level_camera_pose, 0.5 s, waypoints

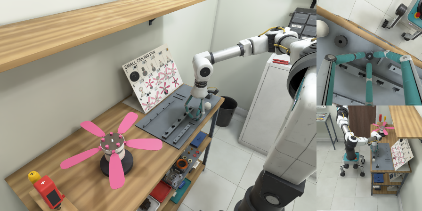R 201 709 812, -1 100 0, -62 0 -78, 25, tips 0 -19 200, 17 9 199, -17 10 199. Base. Camera 1544, 0 61 79, 100 0 0
R550677453499600500438500422025t500500500i500500500m500500500 B500500500

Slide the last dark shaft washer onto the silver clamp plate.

R550680453499600500436499423025t500502500i499499500m501499500
